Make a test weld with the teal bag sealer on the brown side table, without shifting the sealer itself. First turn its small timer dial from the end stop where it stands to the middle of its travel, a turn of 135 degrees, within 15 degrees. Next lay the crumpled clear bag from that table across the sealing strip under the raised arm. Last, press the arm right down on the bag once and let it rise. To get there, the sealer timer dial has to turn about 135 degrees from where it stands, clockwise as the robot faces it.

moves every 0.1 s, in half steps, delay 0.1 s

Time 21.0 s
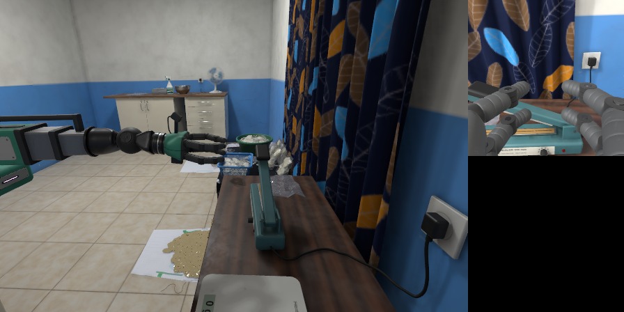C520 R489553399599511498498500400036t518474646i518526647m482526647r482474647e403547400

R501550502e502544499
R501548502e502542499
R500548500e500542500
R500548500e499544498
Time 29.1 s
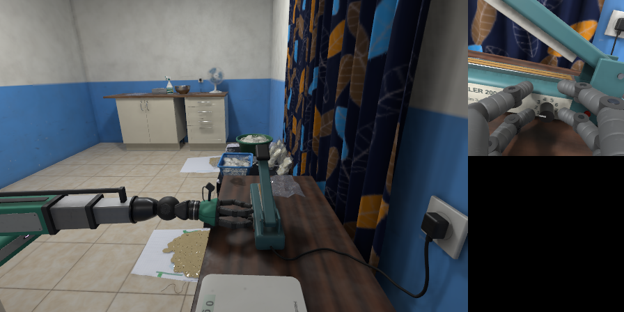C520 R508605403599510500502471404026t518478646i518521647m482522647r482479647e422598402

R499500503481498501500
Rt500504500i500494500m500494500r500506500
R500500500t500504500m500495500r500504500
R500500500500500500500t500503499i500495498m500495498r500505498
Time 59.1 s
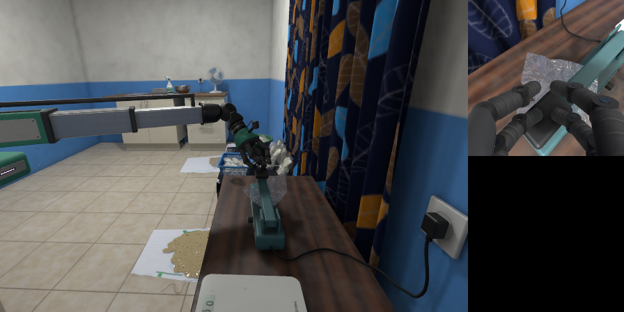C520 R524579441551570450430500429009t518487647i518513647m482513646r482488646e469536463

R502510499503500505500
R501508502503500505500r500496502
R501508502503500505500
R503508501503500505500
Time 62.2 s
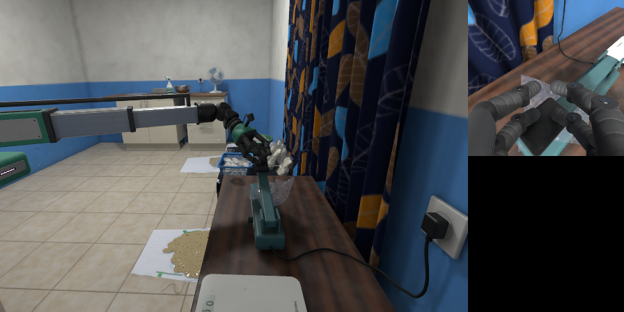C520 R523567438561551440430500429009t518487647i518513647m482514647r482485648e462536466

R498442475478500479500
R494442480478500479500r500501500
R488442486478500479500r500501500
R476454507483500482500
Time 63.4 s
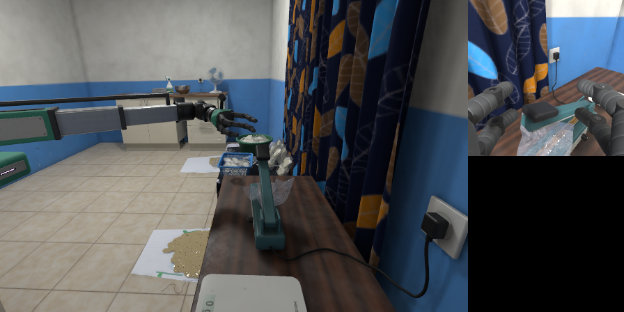C520 R506545448571514431430500429089t518447647i518552647m482552647r482449647e439536479

Rt500485500i500518499m500518499r500482499
Rt500493500
Rt500497499
R500500500t500498499
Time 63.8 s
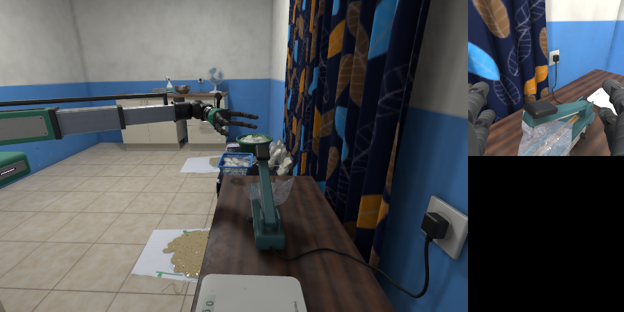C520 R504544449571513431430500428126t518427647i518574647m482574646r482426647e439536480

Rt500499500
hold
Rt500501500
hold
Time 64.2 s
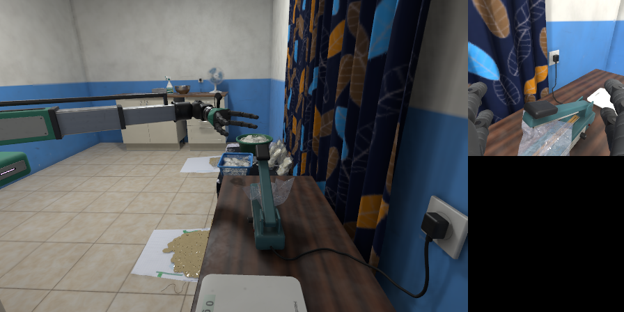C520 R504544449571513431430500429126t518425647i518574647m482574646r482426647e439536480

hold
hold
hold
hold
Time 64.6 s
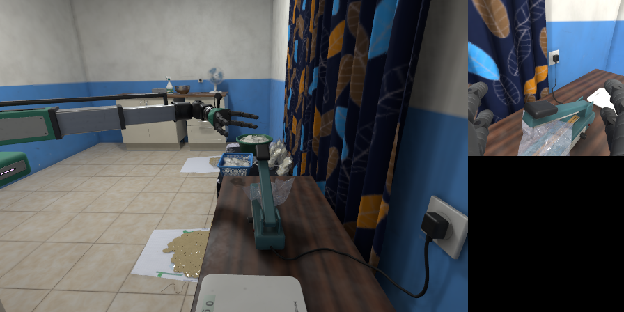C520 R504544449571513431430500429126t518426646i518574647m482574646r482426647e439536480

hold
hold
hold
hold
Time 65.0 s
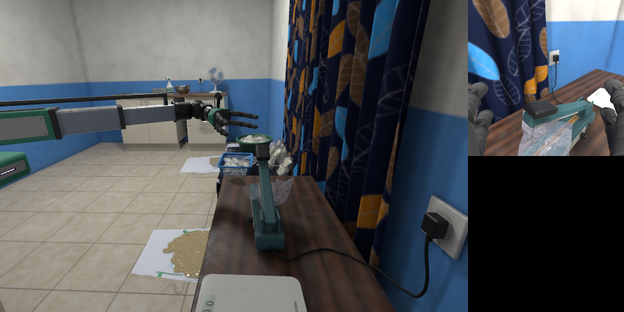C520 R504544449571513431430500429126t518426646i518574647m482574646r482426647e439536480

done
